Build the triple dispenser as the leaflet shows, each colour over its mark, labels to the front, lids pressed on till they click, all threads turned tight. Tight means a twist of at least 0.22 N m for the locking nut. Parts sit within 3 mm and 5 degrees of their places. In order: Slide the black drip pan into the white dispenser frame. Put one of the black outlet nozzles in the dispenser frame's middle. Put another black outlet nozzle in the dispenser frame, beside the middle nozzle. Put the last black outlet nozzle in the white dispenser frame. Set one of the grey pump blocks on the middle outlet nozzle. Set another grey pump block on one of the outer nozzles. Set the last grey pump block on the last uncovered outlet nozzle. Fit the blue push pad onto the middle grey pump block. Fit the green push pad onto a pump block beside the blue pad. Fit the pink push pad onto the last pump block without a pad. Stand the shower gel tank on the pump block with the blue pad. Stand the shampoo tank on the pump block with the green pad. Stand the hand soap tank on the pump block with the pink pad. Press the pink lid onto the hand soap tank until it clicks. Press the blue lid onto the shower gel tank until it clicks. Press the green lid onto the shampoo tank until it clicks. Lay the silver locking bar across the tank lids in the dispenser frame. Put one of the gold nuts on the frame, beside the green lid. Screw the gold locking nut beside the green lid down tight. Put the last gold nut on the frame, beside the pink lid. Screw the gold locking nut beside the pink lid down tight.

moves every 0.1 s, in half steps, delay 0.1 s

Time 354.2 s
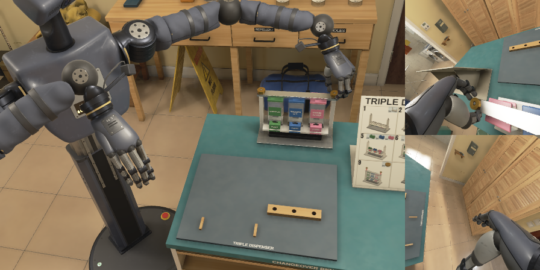C545 R440673403500600500564500424096t515488623i521606624m504606625r487607622l472604602e358643378 L581731519500600501444499583030t516476624i524430625m506430625r490460562l478461556e498674570

L498500498500428498500r500500502
L498498498498428500500l501500502
L500498498498426500500r500500502
L502500500500420500500r500499501l500500501
L502500498500416500500r500499501
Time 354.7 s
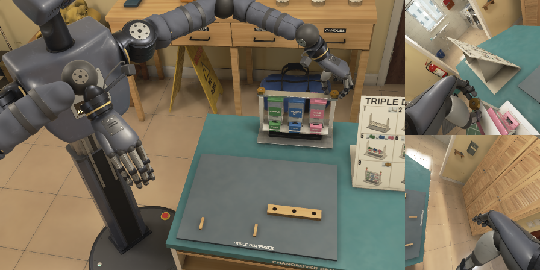C545 R440673402500600500564500424096t515488623i521606624m504606625r487607622l472604602e358643378 L581731519499600500405499530030t516476624i524430625m506430625r490461565l479461559e495671575

L502500498500406500500
L502500498500396500500e537522439
L502500498502390500500
L502496498502388500500
L500500498502388502500
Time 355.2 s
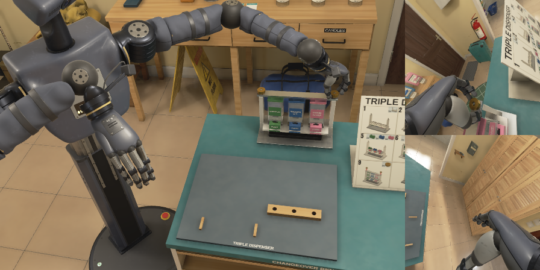C545 R440673402500600500564500424096t515488623i521606624m504606625r487607622l472604602e358643378 L581731519500600499416500445030t516476624i524430625m506430625r490460566l479461559e502677562

L500500498500390502500t499498500i500501500m500502500e534516381
L498502498500408502500t499495500i500504500m500504500
L496500500500430502500
L496500500500444502500t500496500i500504500m500499500
L500500498500448502500t500501500i500504500
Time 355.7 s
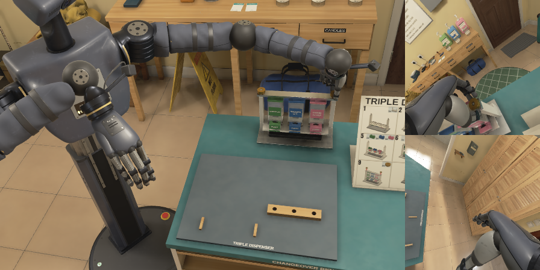C545 R440673402500600500564500424096t515488623i521606624m504606625r487607622l472604602e358643378 L582731519500600499489499401024t515472624i524433625m506433625r490460566l479461559e509681536

L498500498502462502500i500504500
L498500498502482500500t500499500i500499500m500501500
L500500500500510500500t501493498i499502499m500503499r500500499l500500499
L498500500500534500500t501488497i499504498m500506498r500500497l500500498
L498500502500548500500t501488496i499507498m500506498l501500497
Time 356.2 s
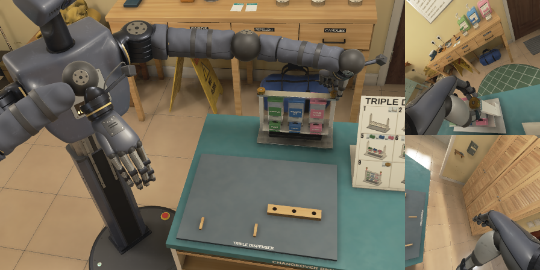C545 R440673402500600500564500424096t515488623i521606624m504606625r487607622l472604602e358643378 L582731518500600500513500401024t515471624i524434625m506431625r490460566l479461559e510680523

L498498502500552500500t500494498i499504499m500503499r500500497e495500581
L498498500500564500500t499492498i499504499r500500497l501499497
L498498500500586500500t500491498i499504499m500503499r500500497
L498498502498604500500t500490498i500505499m500504499r500500497l500500498
L498498504498610500500t500490497r500500497l500500498
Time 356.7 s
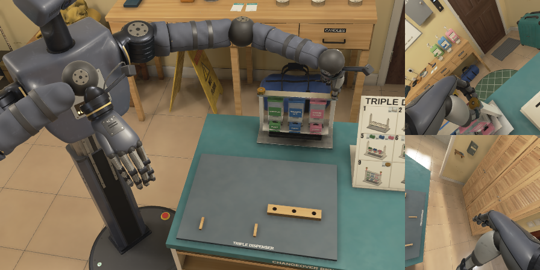C545 R440673402500600500564500424096t515488623i521606624m504606625r487607622l472604602e358643378 L581731518500600501457501410020t515469624i523435625m506433624r490460561l479460555e507680547

L498500504500610500500t500489497l500500498
L500500502500610500500i499505499r500499497l500499498
L500498502498606500500m500504499
L502498502498596500500
L502500502498588500500r499499499l500499499
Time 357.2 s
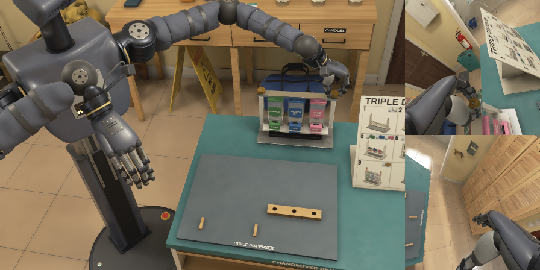C545 R440673402500600500565500424096t515488623i521606624m504606625r487607622l472604602e358643378 L581731519499600501401500489020t516469624i524435625m506433625r491459557l479460552e498674571

L502500502498580500500
L502500502498574500500
L504500502500572500500t499489497r500498499l500499499
L504500502500572498500
L504500502498572500500
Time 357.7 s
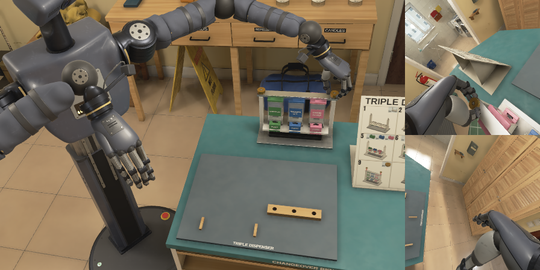C545 R440673402500600500565500424096t515488623i521606624m504606625r487607622l472604602e358643378 L581731519499600501419499559020t516469624i523435625m506434625r490458556l478459551e495672575

L504500502498572500500
L506500499498570500500e530514447
L506500499500564500500
L506498499500560500500
L504500498500556500500t498491498i500504499m500503499
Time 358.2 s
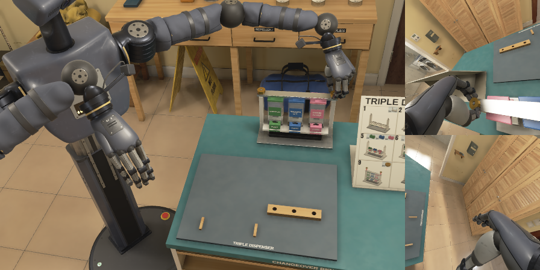C545 R440673402500600500564500424096t515488623i521606624m504606625r487607622l472604602e358643378 L581731520500600501470500595020t516470624i524435625m506434625r490457556l478458550e502676564

L504500498500536500500t499497500i500501500m500501500
L502498498t500501500i500499500m500499500
L502498498t499502500i499498500m500497500
Lt499503499i500496500m500496500
Li500497500m500497500
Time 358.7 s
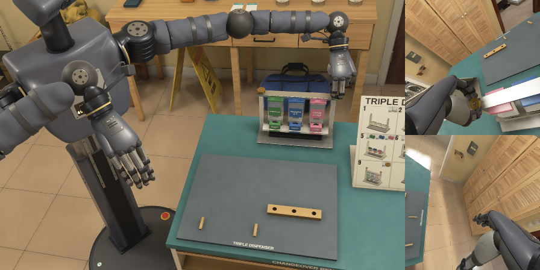C545 R440673402500600500565500424096t515488623i521606624m504606625r487607622l472604602e358643378 L581731519501600500497500600024t517472625i524434625m506433625r490457556l478458550e506678551

Lm500499500
L500500500500496502500m500501500
L500500500500476500500
L498500500500452500500
L496498502500442500500
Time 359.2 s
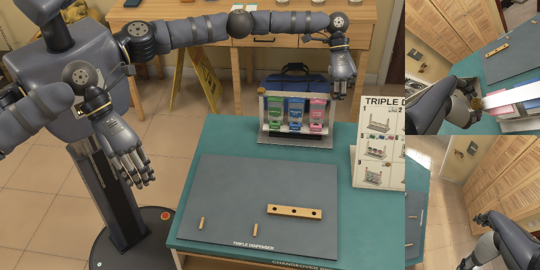C545 R440673402500600500564500424096t515488623i521606624m504606625r487607622l472604602e358643378 L582731519500600501489499599029t517475624i524431625m506431625r490457556l478458550e505678554

L496500500498438500500
L498500498500432500500t499501500m500499500r500501502l500501501
L498500498500428500500r500502506l501502505
L498500498500428498500i500499500r500502504l500502504
L498500498498428498500t499501501r500501507l501502506
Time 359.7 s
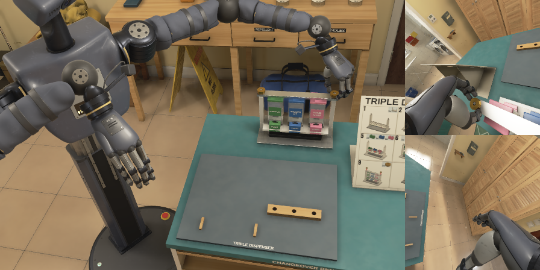C545 R440673402500600500564500424096t515488623i521606624m504606625r487607622l472604602e358643378 L581732519499600501435499576029t516475624i524431625m506431625r490458558l478459552e497673572

L498498498498428500500r500501505
L500500498500428500500r500501505l501500504
L502500500500422500500r500500502l500500502
L502500498500416500500r500500501
L502498498500408500500l500500501
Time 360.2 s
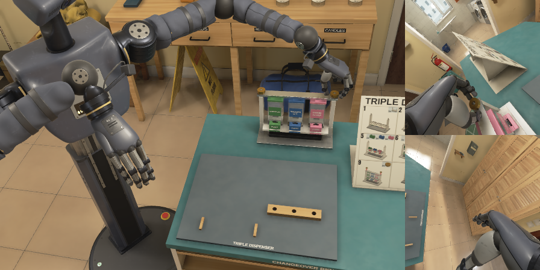C545 R440673402500600500564500424096t515488623i521606624m504606625r487607622l472604602e358643378 L581732519499600500402499519031t515476625i524430625m506431625r490460566l479461559e495672575

L502498498500398500500
L502500500500390500500e541524422
L502500498502388500500
L500500498502388502500
L498502498500388502500e536518382
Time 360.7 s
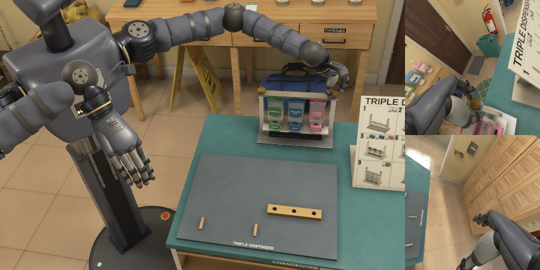C545 R440673402500600500565500424096t515488623i521606624m504606625r487607622l472604602e358643378 L582731519501600499426500432031t515476625i524430625m506431625r490460566l479461560e504678558

L498500498502404502500
L498498498502426502500
L498500500500442502500
L498500500500448502500
L498500500500458502500
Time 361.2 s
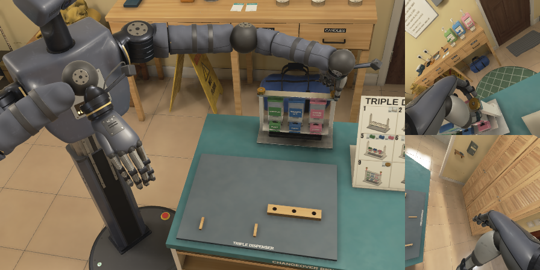C545 R440673402500600500564500424096t515488623i521606624m504606625r487607622l472604602e358643378 L582731519500600500497500400031t515476625i524430625m506431625r490460566l479461560e510680532

L498500498500478500500
hold
hold
hold
hold
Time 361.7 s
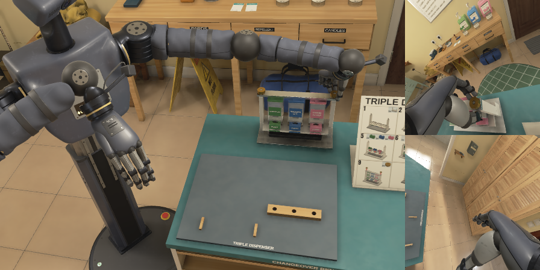C545 R440673402500600500564500424096t515488623i521606624m504606625r487607622l472604602e358643378 L581731518500600500516500401031t515476625i524430625m506431625r490460566l479461560e510679521

Lt500495500i500504500m500502501
Lt500494500i500505500m500504501
L500498500t500494500i500505500
Lt500494500i500506500m500506500
Lt500499499i500501499m500502499
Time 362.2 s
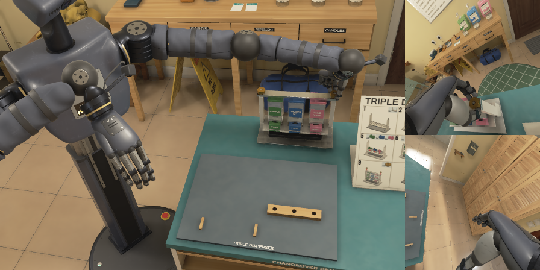C545 R440673402500600500564500424096t515488623i521606624m504606625r487607622l472604602e358643378 L581731519500600500516500401023t515471625i524434626m506433626r490460566l479461560e510679521

Lt501486496i499506498m500507497r500500499l500500499
Lt503473489i498512496m499513494r500500497l501500497
Lt504463483i497517494m499518492
Lt504465484r500500497
L498500502i497517494r500500497l501500498
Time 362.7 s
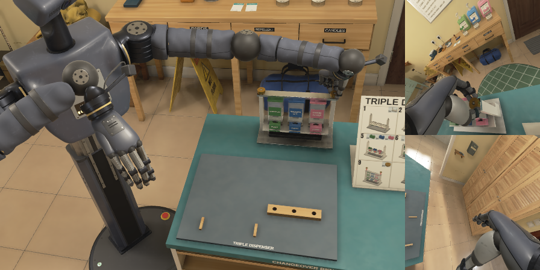C545 R440673402500600500564500424096t515488623i521606624m504606625r487607622l472604602e358643378 L582731519500600500516500401018t516468624i524436625m506435625r490460563l479461557e510679521

Lm500518492l500500498
Lr500500497l500500498
L498498502500502500500t503466484r500500497l500500498
L500498502500518500500
L500498502500540500500r500499497l500499498
L498498502500550500500
